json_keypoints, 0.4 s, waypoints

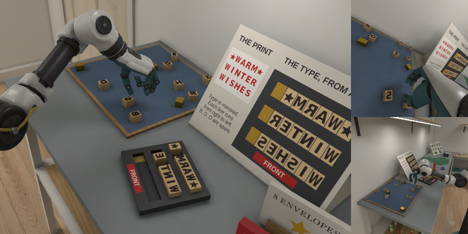R 607 -316 80, 0 0 -100, 62 -78 1, 28, tips 15 25 125, 23 69 126, 6 68 125, -10 40 66, -21 39 59. Base. Camera -134 -740 635, 74 31 -60, 42 -90 6
{"arm": {"points": [606.9, -315.5, 200.3, 592.4, -297.1, 80.1, 622.4, -334.9, 80.4], "thumb": [15.1, 25.2, 124.5], "index": [23.5, 68.7, 125.8], "middle": [6.2, 68.3, 125.1], "ring": [-9.7, 40.0, 66.0], "little": [-21.0, 39.0, 59.4]}, "base": [0.0, 0.0, 0.000]}

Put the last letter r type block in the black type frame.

{"arm": {"points": [612.0, -320.0, 195.9, 596.8, -301.1, 75.9, 626.7, -338.8, 75.8], "thumb": [15.3, 25.3, 124.5], "middle": [6.2, 68.0, 125.0], "ring": [-9.8, 39.9, 65.5], "little": [-21.6, 39.1, 59.0]}, "base": [64.4, -66.4, -0.006]}
